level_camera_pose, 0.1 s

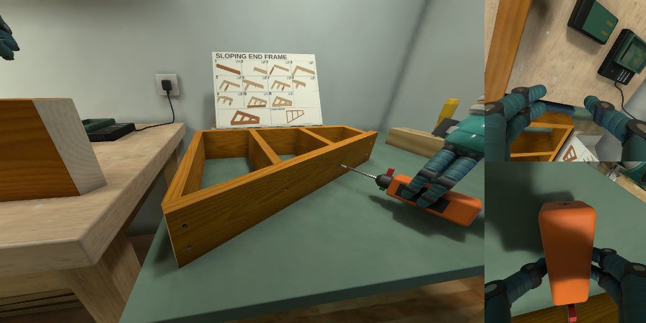R 340 185 255, -30 95 4, -79 -22 -57, 35, tips 0 -24 143, 12 28 147, -12 28 147. L -353 -59 282, -1 94 35, -49 -31 81, 44, tips 0 31 145, 12 -30 147, -12 -30 147. Base. Head 0 25. Camera 233, 0 42 91, 100 0 0
R585546314470595504421478443035t500500500i500500500m500500500 L412485321499594535451469581044t500500500i500500500m500500500 B500500500 E500500

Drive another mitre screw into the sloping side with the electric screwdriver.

R583545317468595505421477443020t500532485i500469488m500469488 L411486321499594535451469581043
